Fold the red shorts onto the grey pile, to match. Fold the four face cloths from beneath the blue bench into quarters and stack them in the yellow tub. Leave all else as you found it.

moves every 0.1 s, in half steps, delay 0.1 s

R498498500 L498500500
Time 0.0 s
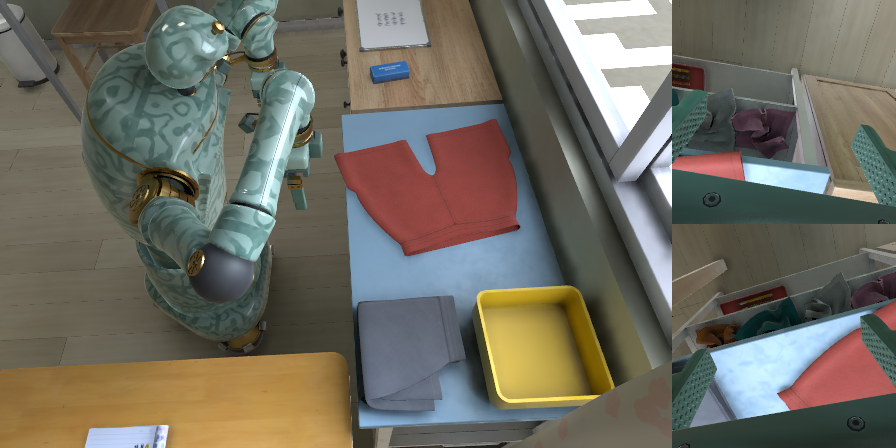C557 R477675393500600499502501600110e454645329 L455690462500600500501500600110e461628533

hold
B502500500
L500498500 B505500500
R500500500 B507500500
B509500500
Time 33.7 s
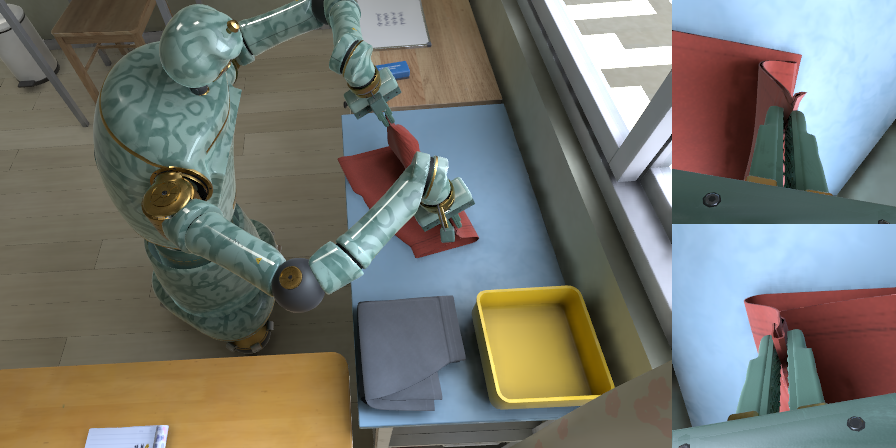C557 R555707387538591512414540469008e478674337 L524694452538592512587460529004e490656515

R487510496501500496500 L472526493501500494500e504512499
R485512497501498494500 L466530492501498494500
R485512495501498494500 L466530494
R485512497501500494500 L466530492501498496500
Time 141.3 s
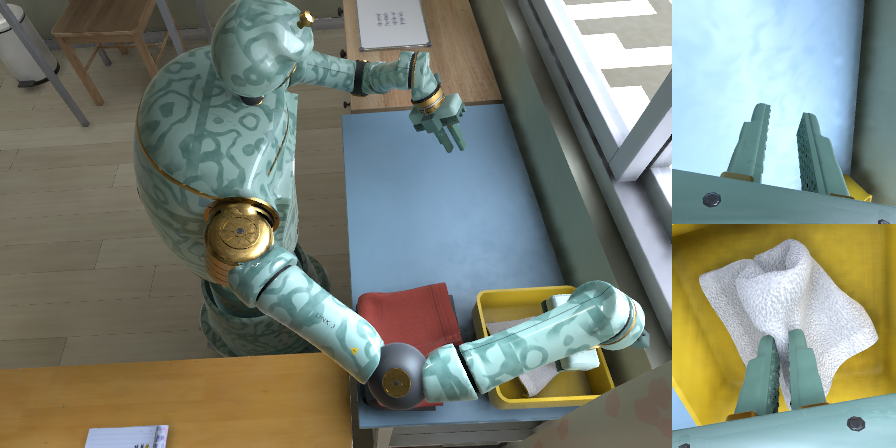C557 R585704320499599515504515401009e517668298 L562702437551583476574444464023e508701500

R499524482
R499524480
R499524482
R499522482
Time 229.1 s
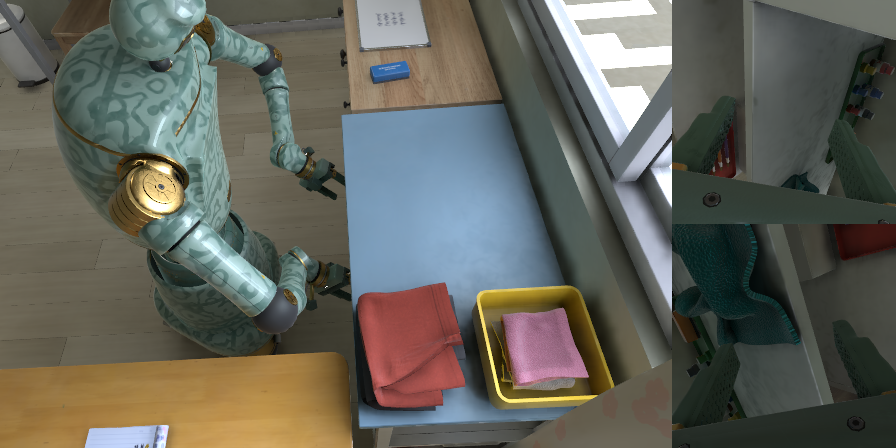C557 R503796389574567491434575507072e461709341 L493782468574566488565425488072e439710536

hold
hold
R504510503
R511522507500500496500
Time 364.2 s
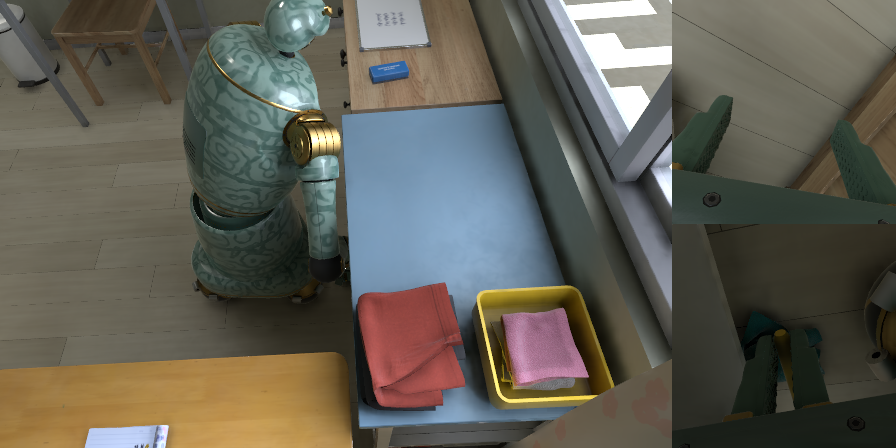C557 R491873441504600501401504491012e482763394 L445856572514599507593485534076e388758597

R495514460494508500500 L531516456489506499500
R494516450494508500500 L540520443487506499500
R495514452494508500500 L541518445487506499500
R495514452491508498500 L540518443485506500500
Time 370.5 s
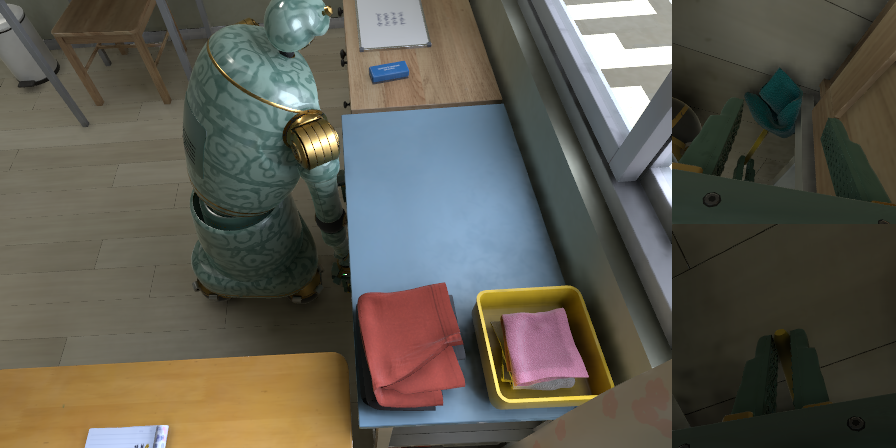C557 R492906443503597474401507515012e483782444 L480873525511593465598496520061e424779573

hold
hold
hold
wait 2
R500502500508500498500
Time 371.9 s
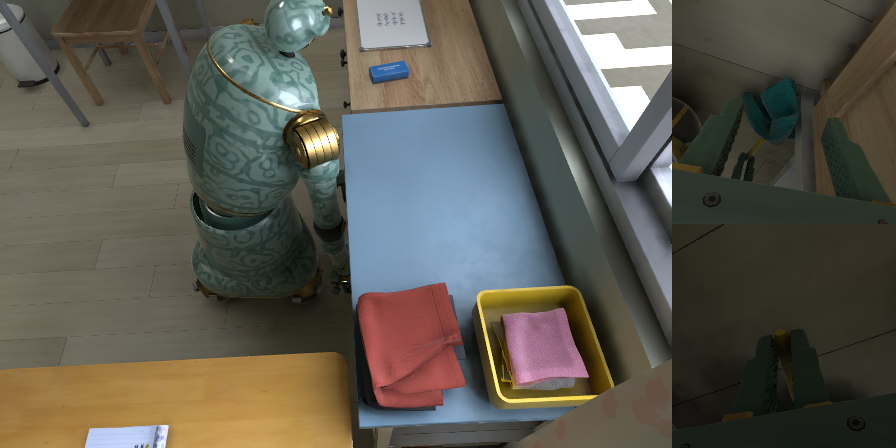C557 R493908444507600495402508517012e482781437 L480873525511593465598496520061e424779573

R499500504516502498500
R499498504516500498500
R499496504516500498500
R499494504515500496500
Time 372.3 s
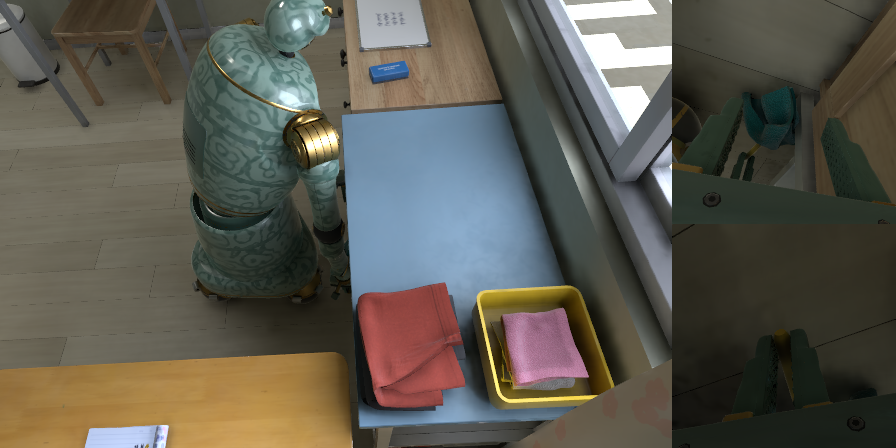C557 R493908444509599506402508518012e481781435 L480873525511593465598496520061e424779573

R497494505515500496500
R497494505516500498500
R498494507516500498500
R497494505516500498500
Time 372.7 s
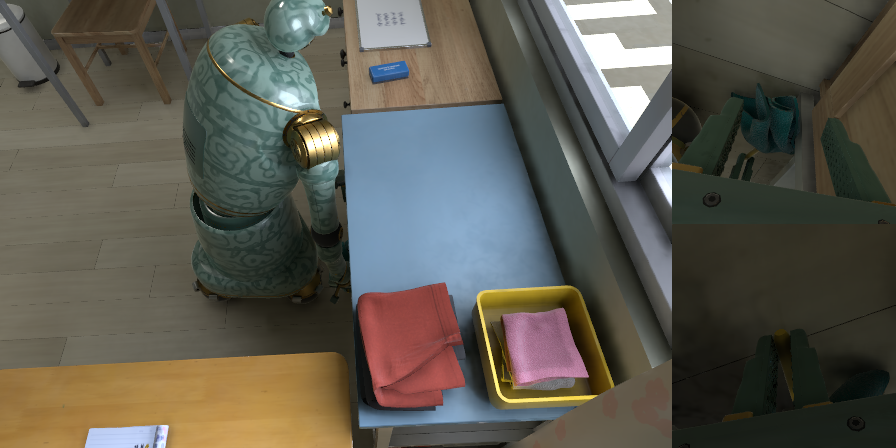C557 R492906445511598517402508519012e480781432 L480873525511593465598496520061e424779573

R495492505513500496500
R495492505513500496500
R497492505512500497500
R499494502508500498500
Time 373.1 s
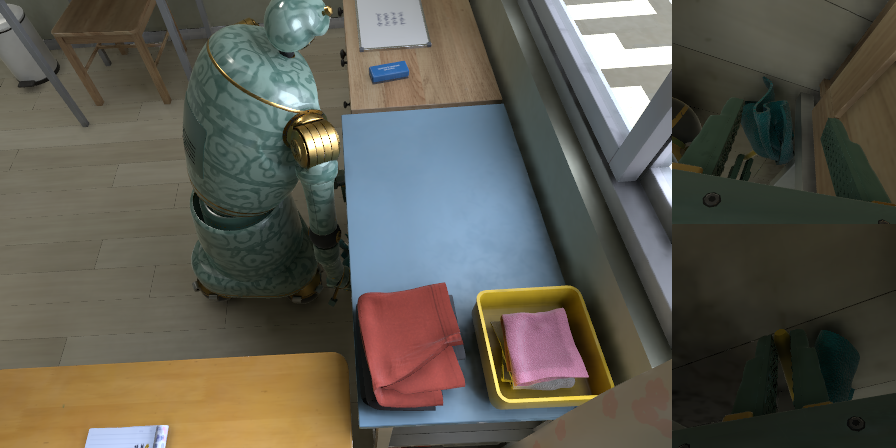C557 R492905446513595526402508520012e479780430 L480873525511593465598496520061e424779573

hold
hold
hold
hold
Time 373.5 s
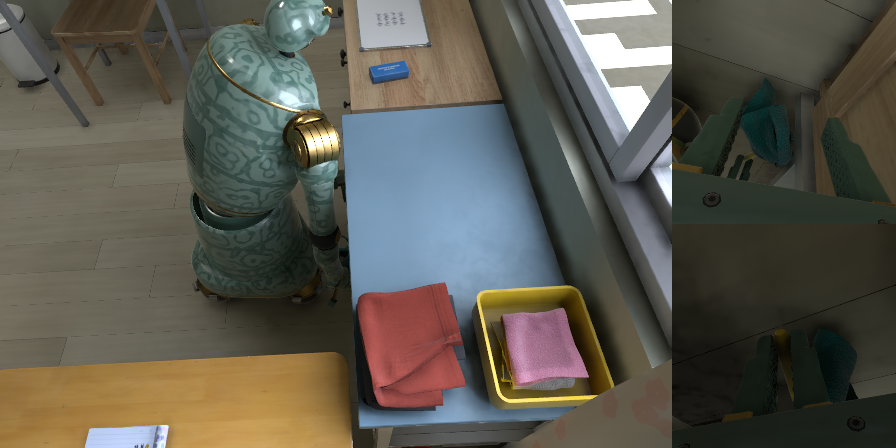C557 R492905447514595529402508520012e478780430 L480873525511593465598496520061e424779573

hold
hold
hold
hold
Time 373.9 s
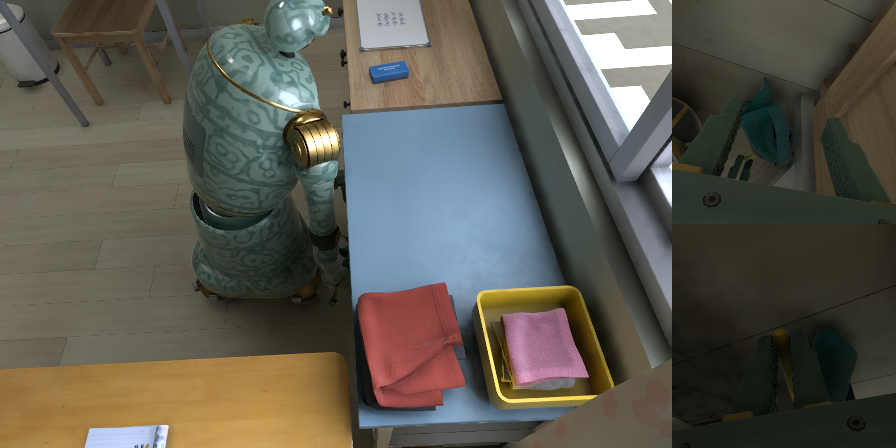C557 R492905447514595528402508520012e478780430 L480873525511593465598496520061e424779573

hold
hold
hold
hold
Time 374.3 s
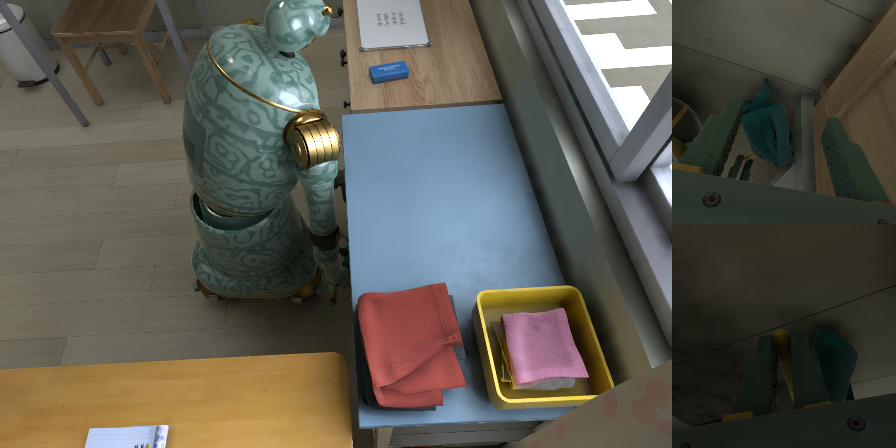C557 R492905447514595528402508520012e478780430 L480873525511593465598496520061e424779573

hold
R498498501
R494496502506500500500
R492492502510500499500
R491490505512500497500
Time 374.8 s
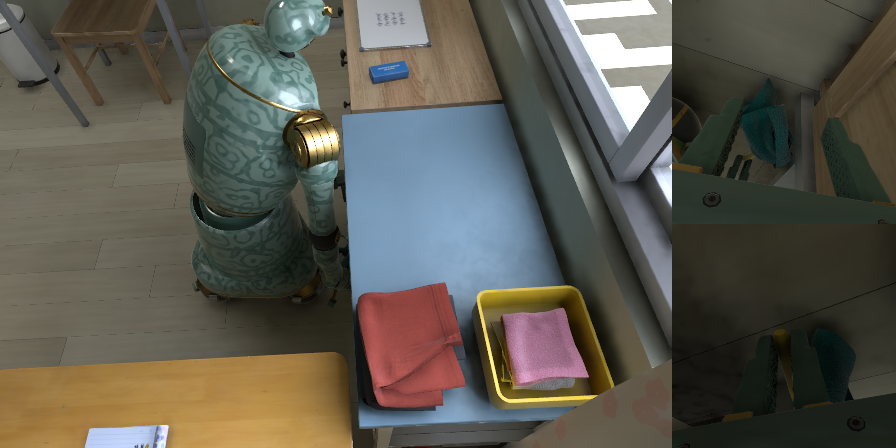C557 R491904447514594531402508520012e478780429 L480873525511593465598496520061e424779573

R491490505512500497500
R491490505510500497500
R490490503510500499500
R491488505510500499500
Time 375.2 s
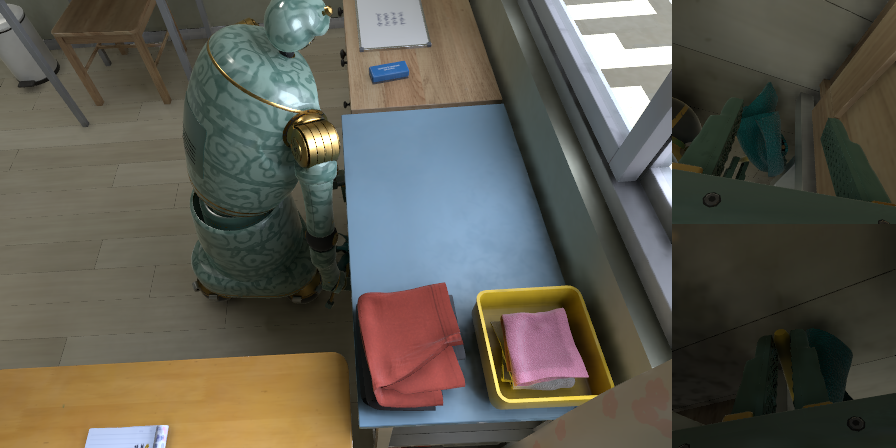C557 R489902448516591537403508521012e476780428 L480873525511593465598496520061e424779573

R491490505510500497500
R495492504508500498500
hold
hold
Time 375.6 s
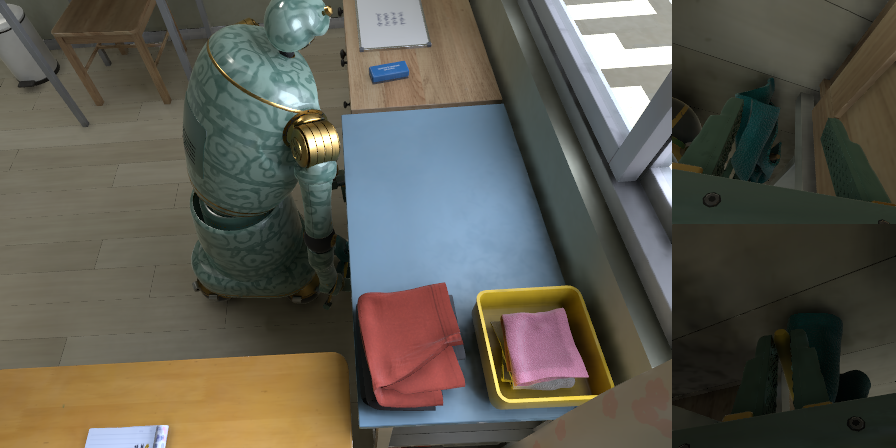C557 R488901448517589543403508521012e475779426 L480873525511593465598496520061e424779573

hold
hold
hold
hold
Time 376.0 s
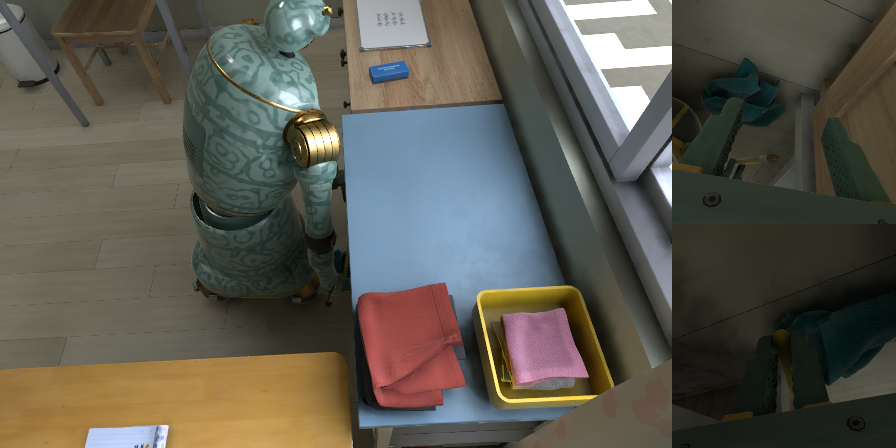C557 R488901448517589543403508521012e475779426 L480873525511593465598496520061e424779573

hold
hold
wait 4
R496498470494498500500
R492498440490494501500
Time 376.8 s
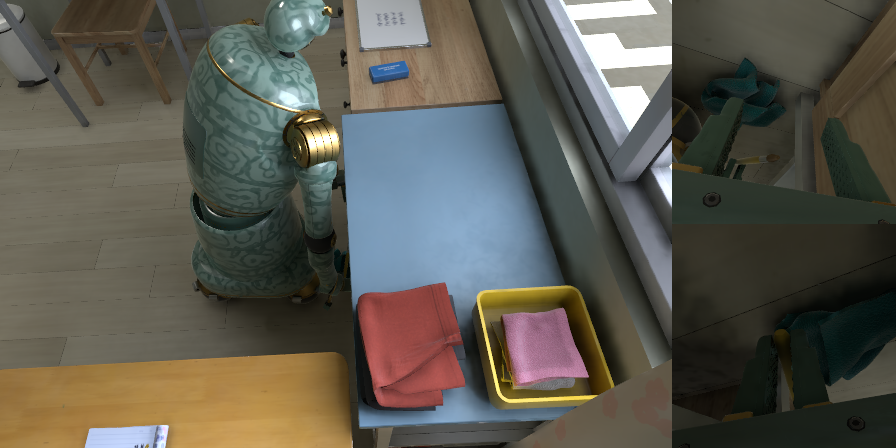C557 R488901448517589543403508521012e475779426 L480873525511593465598496520061e424779573

R489496424490492501500
R490496426490492501500
R489496424489492499500
R492496427489492499500
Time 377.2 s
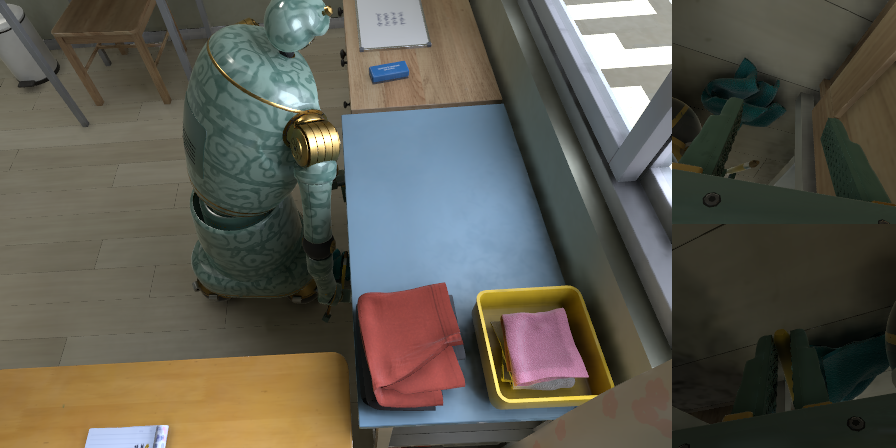C557 R486900433514592536402509515012e475778420 L480873525511593465598496520061e424779573

R493500436484490500500
R495506445478490502500
R497508451475490501500
R498508455475490501500
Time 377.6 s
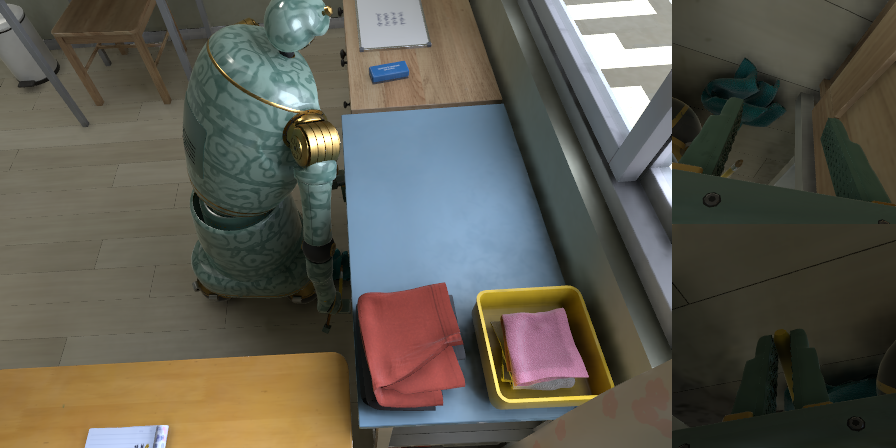C557 R484901420512596525401510507012e475776416 L480873525511593465598496520061e424779573

R498506455475488501500
R498506457475488501500
R499508475475492501500
R501510498475494501500
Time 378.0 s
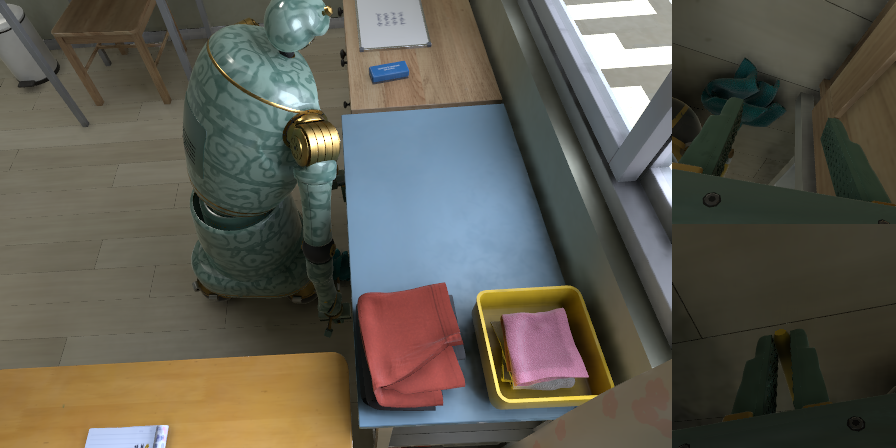C557 R484902411510599508401510497012e475776416 L480873525511593465598496520061e424779573

R503510510477494500500
R501508512477494498500
R501508512477494498500
R501506510477496498500
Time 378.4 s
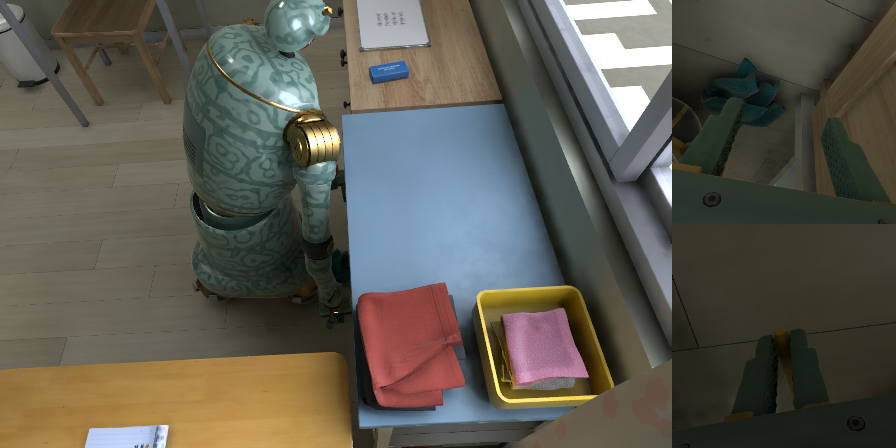C557 R484905413510599492401510491012e474778420 L480873525511593465598496520061e424779573

R500504506485498500500
hold
hold
hold
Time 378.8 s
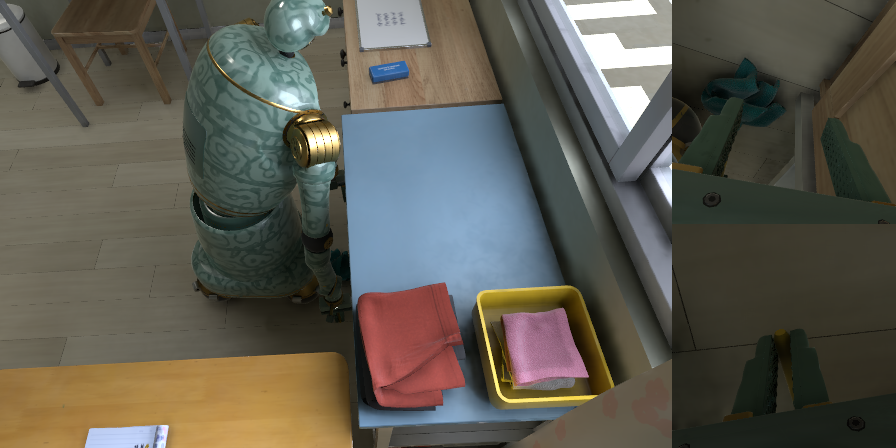C557 R484905413511598483401509489012e473779427 L480873525511593465598496520061e424779573

hold
Re507500496
R502498499
R504498499499498498500e513500494
Re513500496
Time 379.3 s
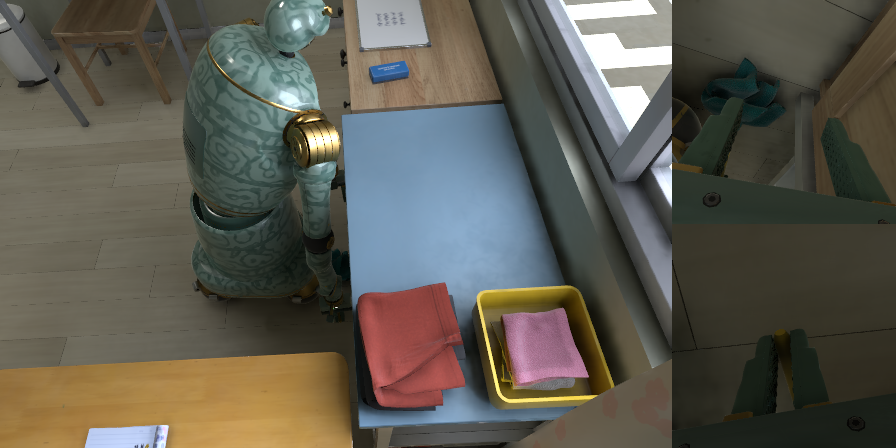C557 R485905414511598483401509489012e474779426 L480873525511593465598496520061e424779573

R503500497
R502500506498500501500
R500500516496498501500
R499502525494498500500
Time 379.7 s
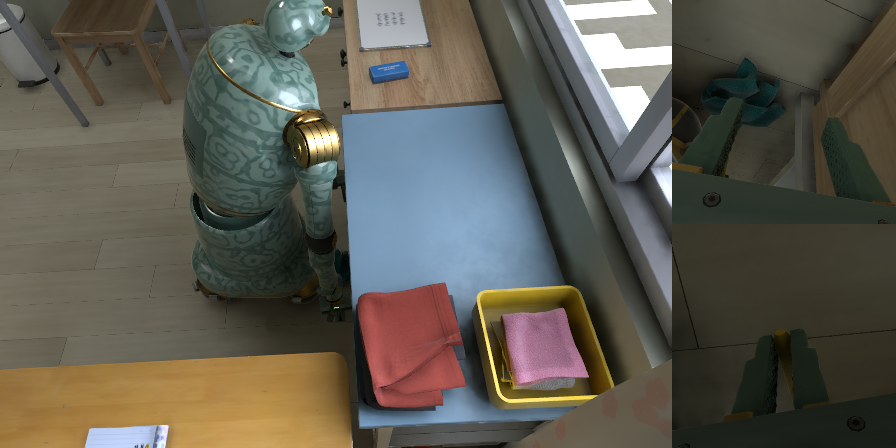C557 R485905414511598483401509488012e476779426 L480873525511593465598496520061e424779573

R501502527493498498500
R500502529496498499500
R500502529
R498502530
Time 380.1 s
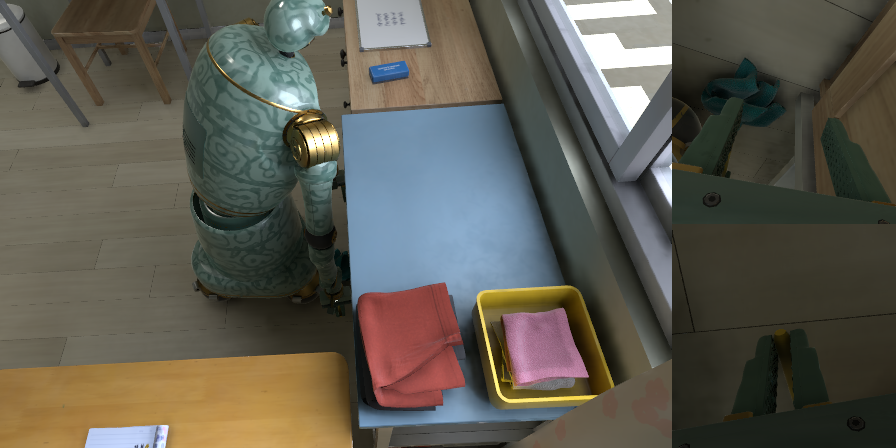C557 R485906420512597479401509486012e476780430 L480873525511593465598496520061e424779573

R498502530
R500502531
R498502532502498499500
R500500529
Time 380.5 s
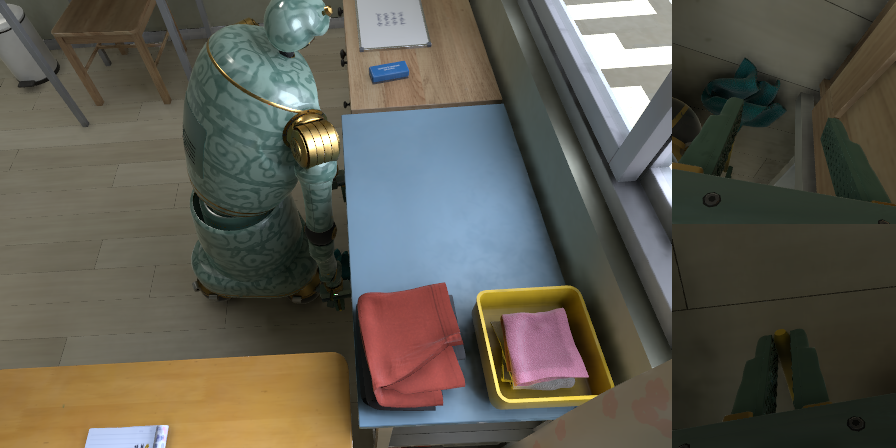C557 R484907426512597479401509486012e475781433 L480873525511593465598496520061e424779573

R497500528
R498500530
R498498530
R499498527
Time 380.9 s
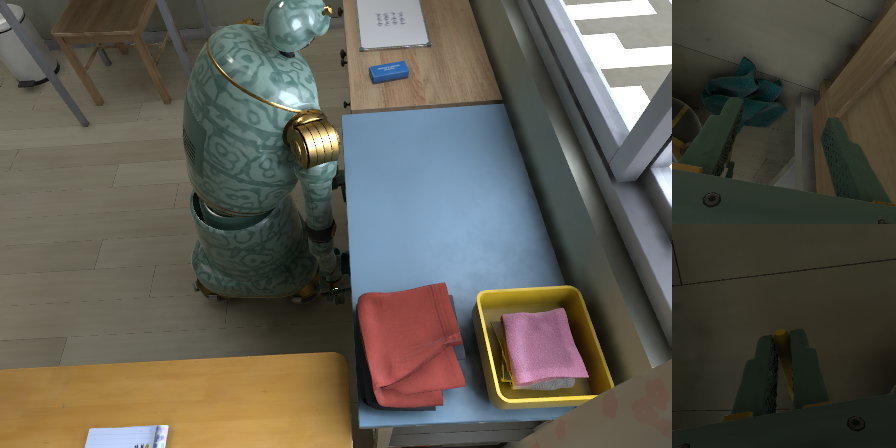C557 R484907432512597480401509486012e475781436 L480873525511593465598496520061e424779573

R499500525500498500500
R499500527
R497500528
R499498519
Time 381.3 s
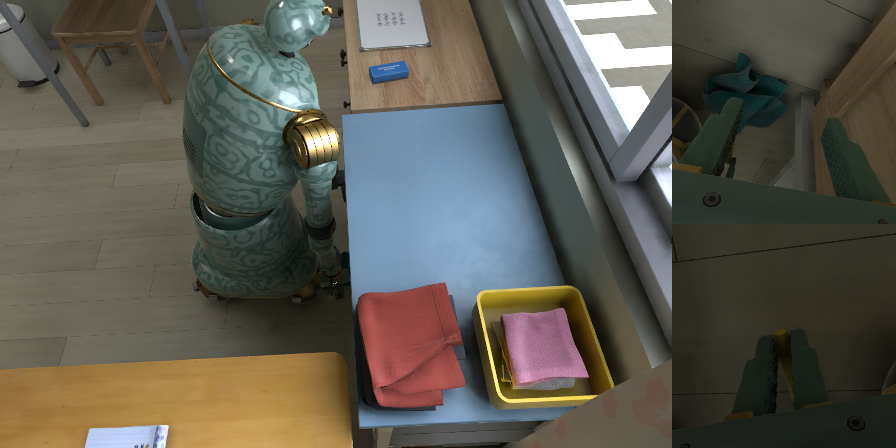C557 R484907438512597480402509485012e475781439 L480873525511593465598496520061e424779573

R500498508
hold
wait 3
R500500500
R498500501
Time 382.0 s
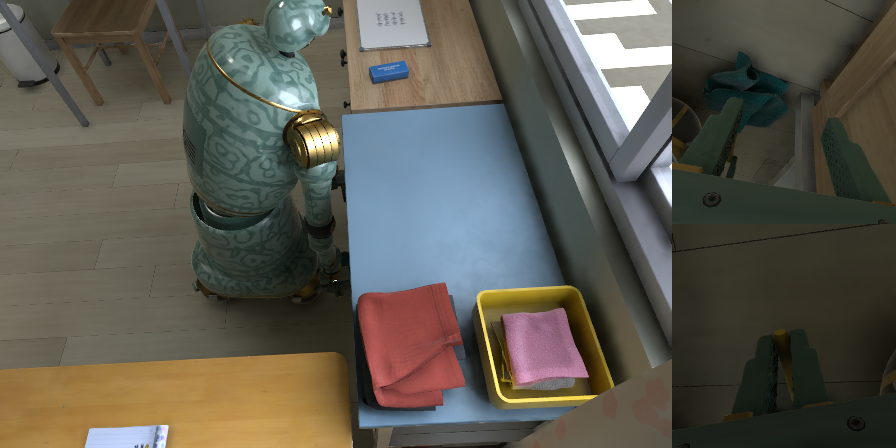C557 R484906440512597480402509485012e474781440 L480873525511593465598496520061e424779573

R499500502
hold
hold
hold
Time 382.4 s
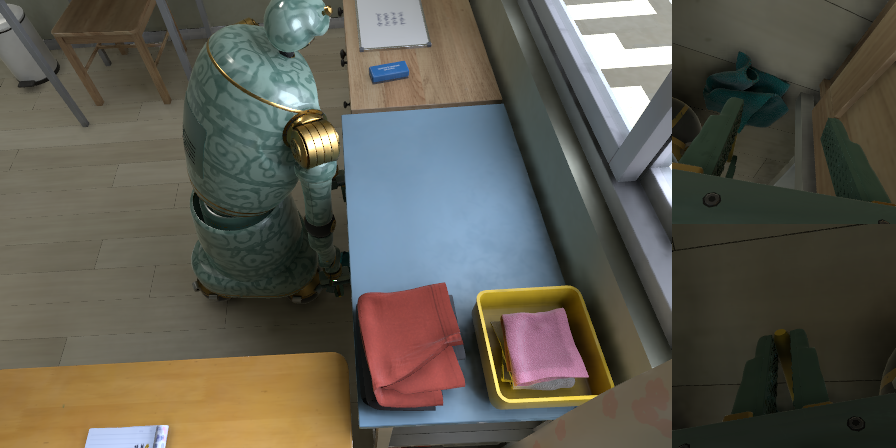C557 R483907440512597480402509485012e475781441 L480873525511593465598496520061e424779573

hold
Re508500498
R502500499
Re514502498
R502500499
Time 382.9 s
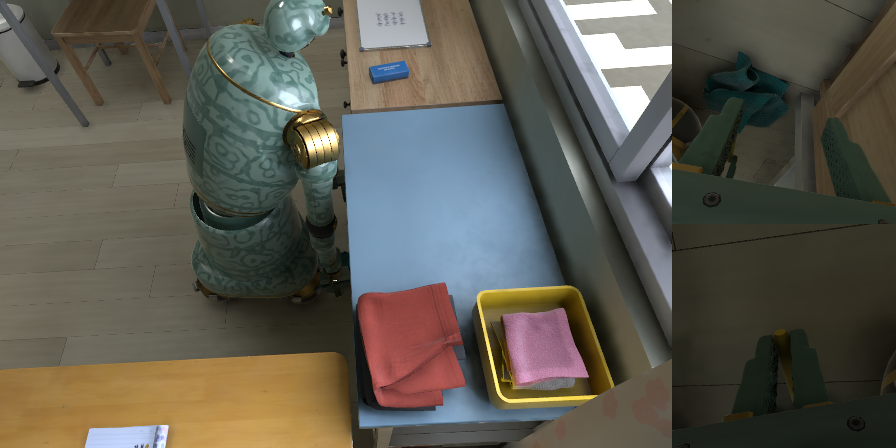C557 R483907440512597480402509485012e476782441 L480873525511593465598496520061e424779573

Re514500498
R502498499
R504498499499500498500e513500501
Re514500505
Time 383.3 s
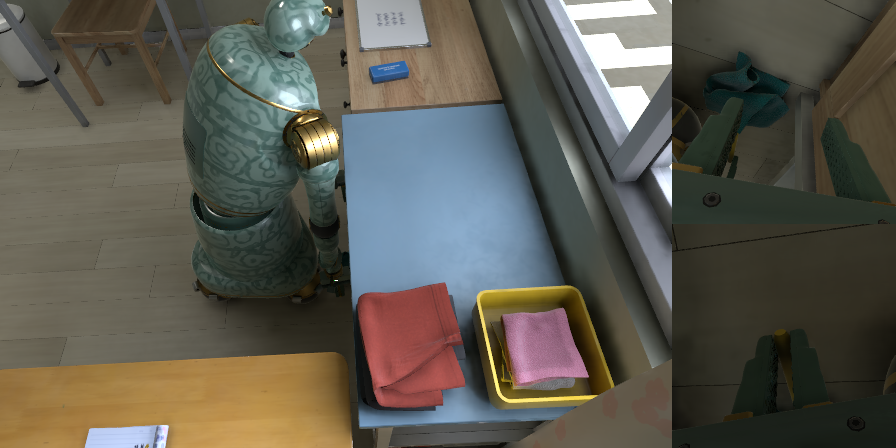C557 R483907440512597480402509485012e478782440 L480873525511593465598496520061e424779573

R506500507500496500500
R509498516498492501500
R511496526498492501500
R512496528499492498500
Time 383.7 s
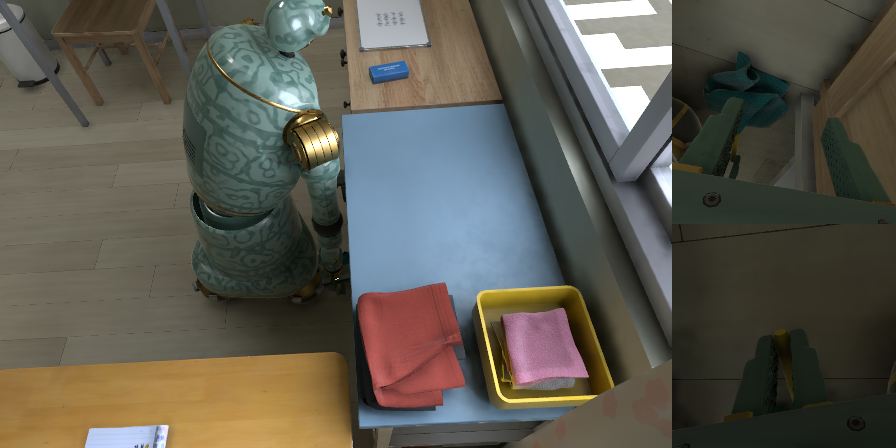C557 R484906442512597480402509481012e480782441 L480873525511593465598496520061e424779573

R511496526500490500500
R509496526500490500500
R509496526498492501500
R506496528498494499500
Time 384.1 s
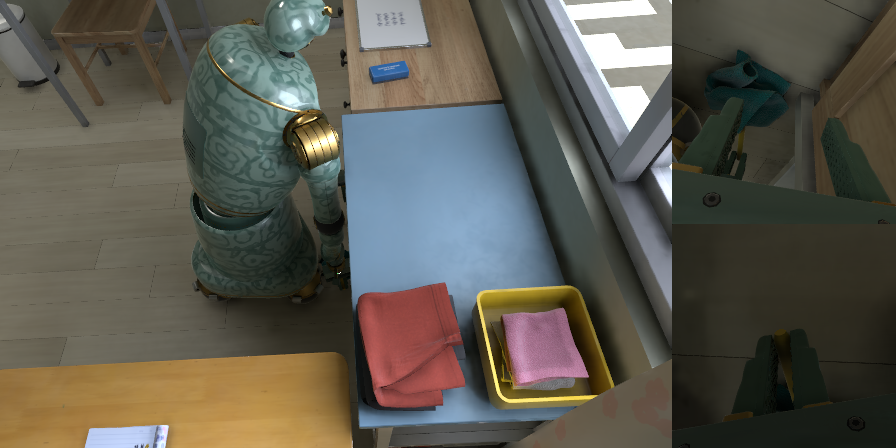C557 R487906448514597480404509475012e481782443 L480873525511593465598496520061e424779573

R504494530498494499500
R504494530498494499500
R504494530498492499500
R504494528498494499500
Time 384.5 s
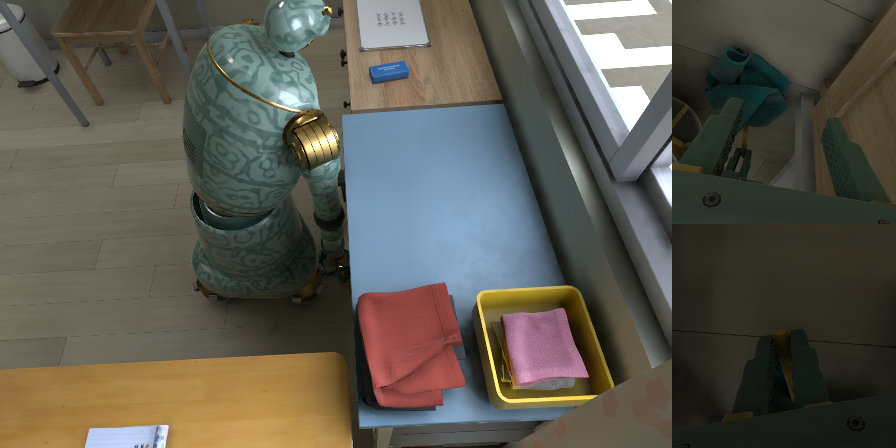C557 R488905454516596479405509471012e481782447 L480873525511593465598496520061e424779573

R503496520498496501500
hold
hold
hold
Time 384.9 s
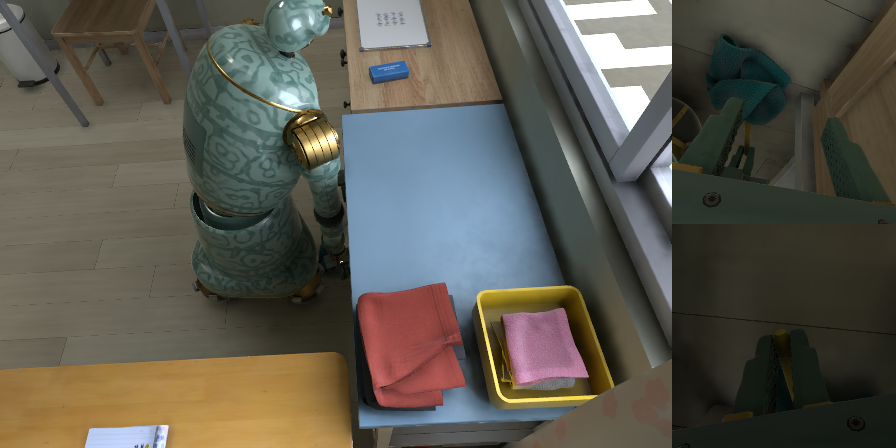C557 R488904457516596478406508468012e481782450 L480873525511593465598496520061e424779573

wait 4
R500502500506500500500
R500504500511500503500
R498506501514500505500
R498506501514500505500
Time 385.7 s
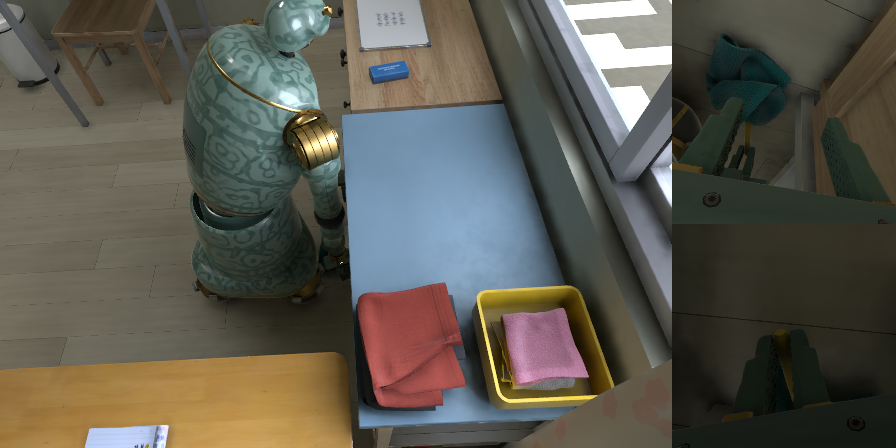C557 R488905457515597482406509468012e482782447 L480873525511593465598496520061e424779573

R499506502514500505500
R501506502514500505500
R499506502514500505500
R499506502513500503500
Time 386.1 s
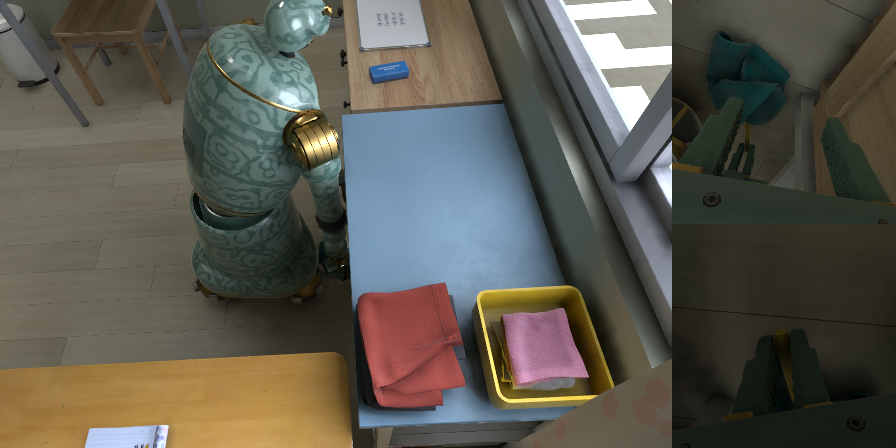C557 R488906457512599491405509469012e483782444 L480873525511593465598496520061e424779573

R500506500513500503500
R501504502516500504500
R499502504516500504500
R498500507516500504500
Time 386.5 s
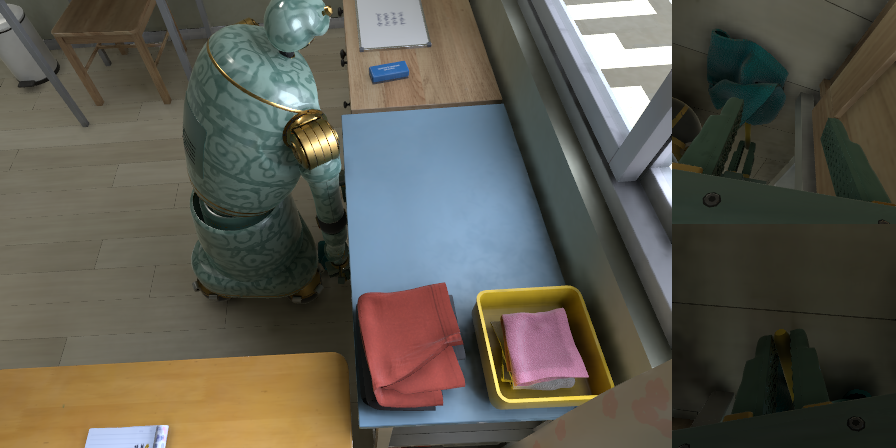C557 R488907458510600501405510470012e484782443 L480873525511593465598496520061e424779573

R498498507516500504500
R498498507516500504500
R498498507516500504500
R498498507514500505500
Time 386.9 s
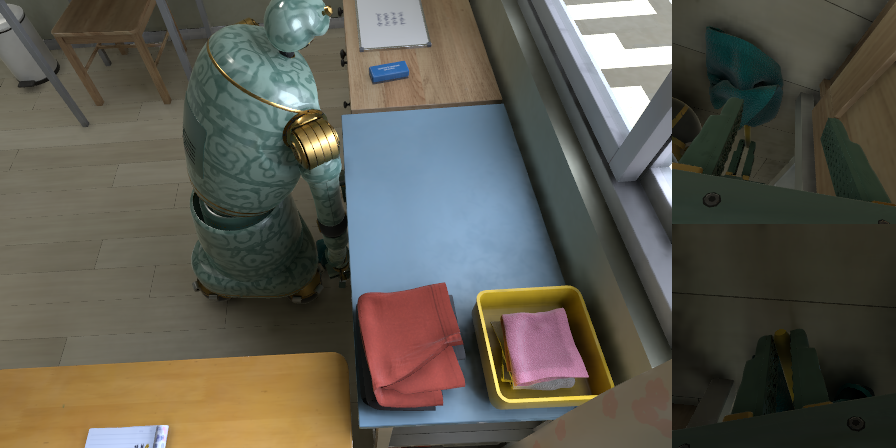C557 R488907459507599511405510471012e484781440 L480873525511593465598496520061e424779573

R497496505514500505500
R495496505514500505500
R497494505511500503500
R498494507511500503500
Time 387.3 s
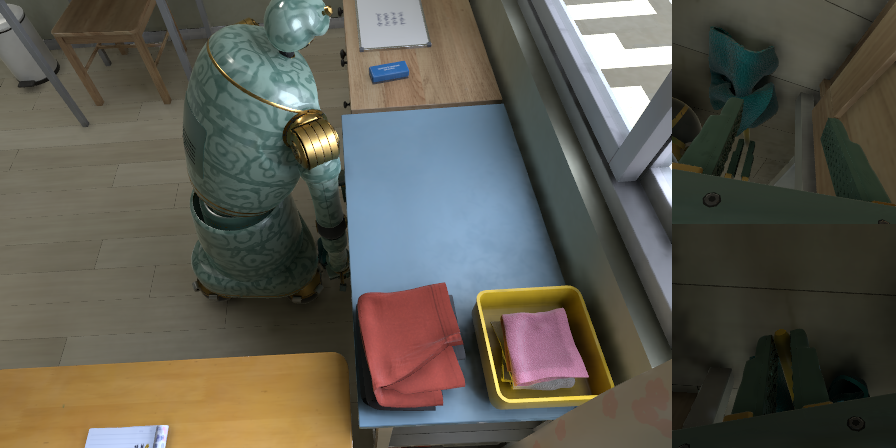C557 R487907460504598521404510472012e483781438 L480873525511593465598496520061e424779573

R497494505511500503500
R497494503511500503500
hold
hold
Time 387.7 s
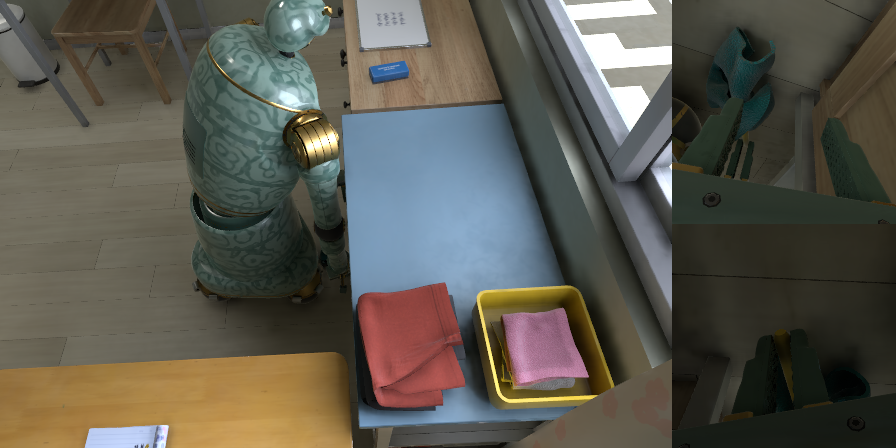C557 R487906461502596528404510473012e482781437 L480873525511593465598496520061e424779573

hold
hold
hold
hold
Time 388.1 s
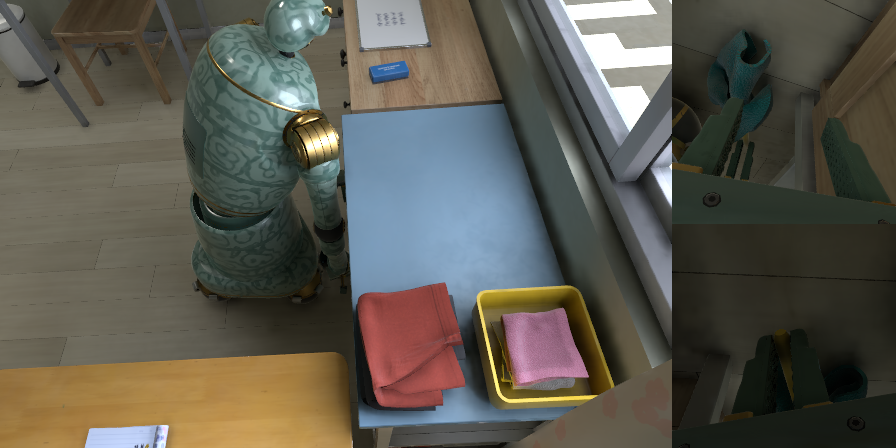C557 R487906461502596529404510473012e482781436 L480873525511593465598496520061e424779573

hold
hold
hold
hold
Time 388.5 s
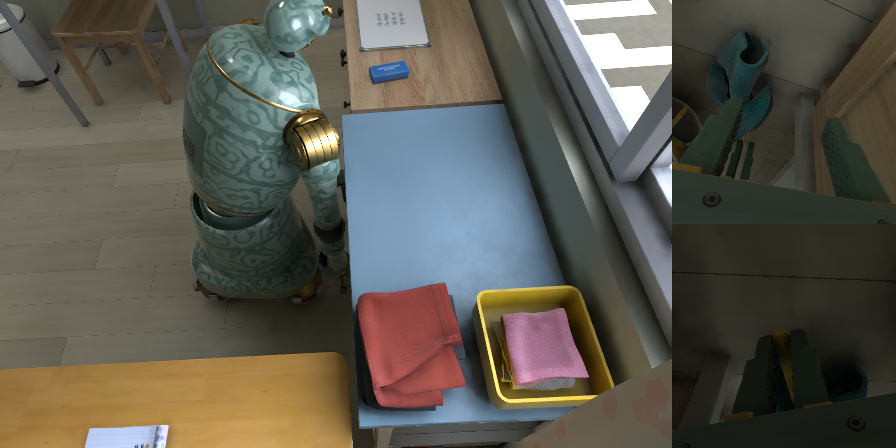C557 R487906461502596529404510473012e482781436 L480873525511593465598496520061e424779573

hold
hold
hold
hold
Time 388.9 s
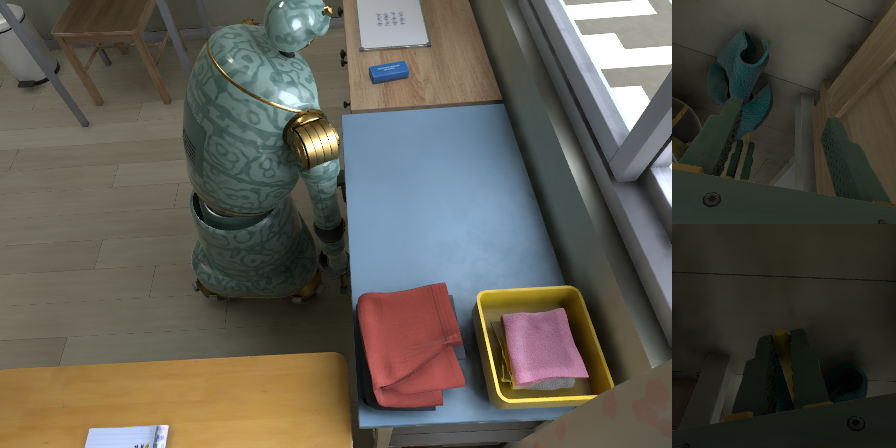C557 R487906461502596529404510473012e482781436 L480873525511593465598496520061e424779573

hold
hold
hold
hold
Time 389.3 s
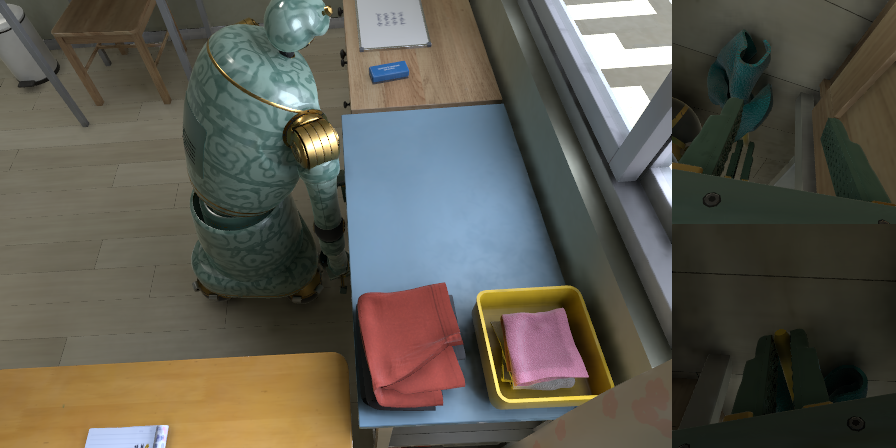C557 R487906461502596529404510473012e482781436 L480873525511593465598496520061e424779573

R499496502504500501500
R499494502509500502500
R499494502511500503500
R499494502509500504500
R499492502509500504500
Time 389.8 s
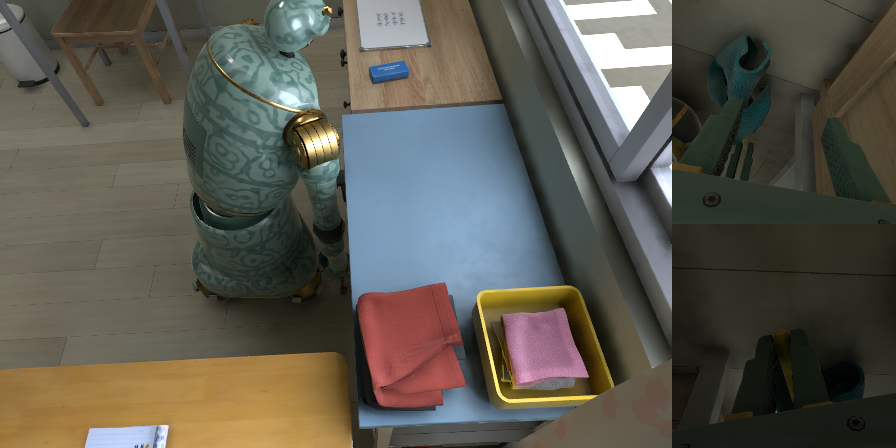C557 R487905462501594534404510473012e481781436 L480873525511593465598496520061e424779573

R498492501509500504500
R499490502511500503500
R501492502509500502500
R501494502506500500500
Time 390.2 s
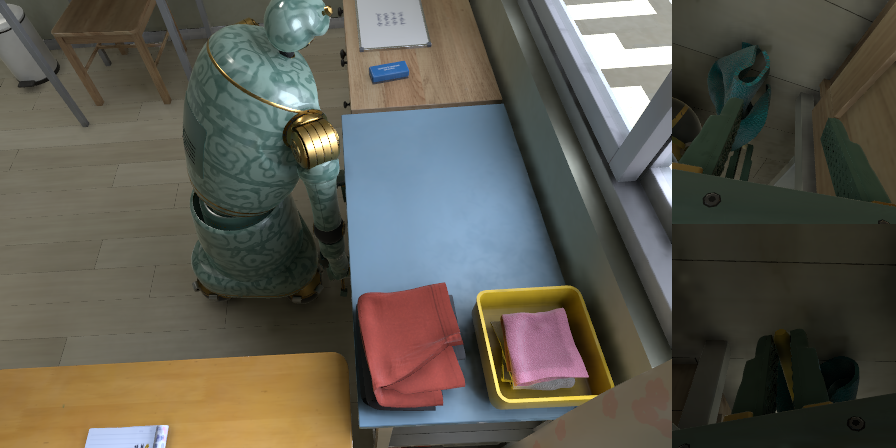C557 R487903462499592540404510474012e482781434 L480873525511593465598496520061e424779573

hold
hold
hold
hold
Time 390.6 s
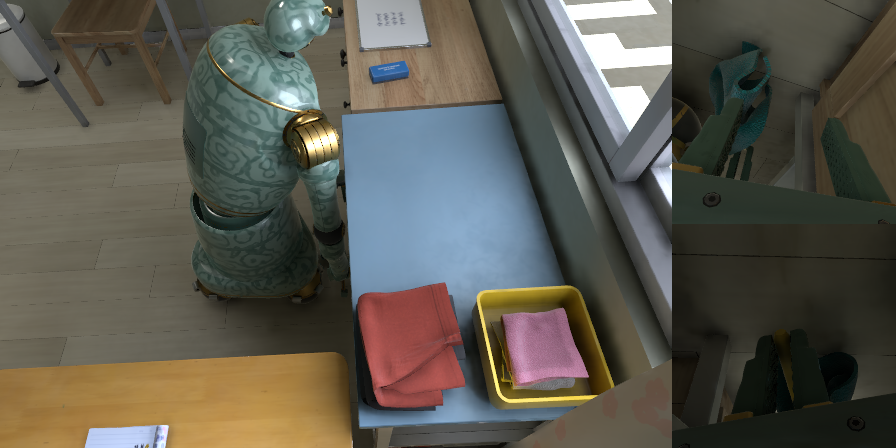C557 R487903462498591542404510474012e482781434 L480873525511593465598496520061e424779573

hold
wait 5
L495510489501500502512
L490522478501502502500
L486526471501504504500
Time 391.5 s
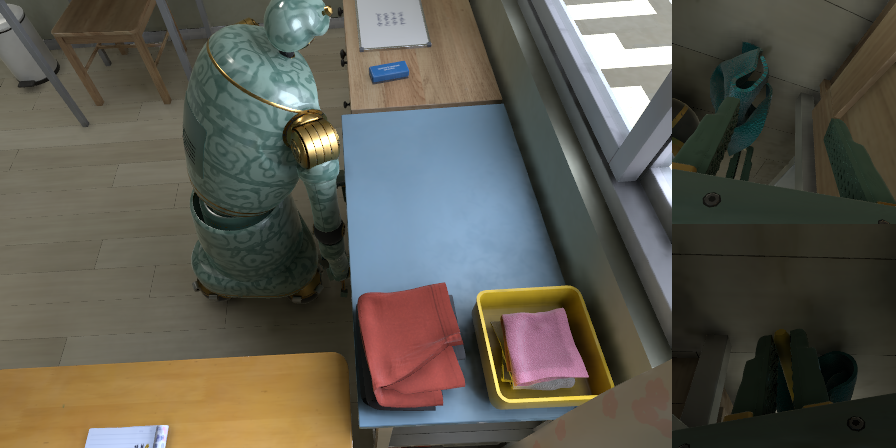C557 R487903462498591542404510474012e482781434 L479874524510593465598496520073e425779573

L484526473501504504500
L486526473501504504500
L486526471501504504500
L486526473
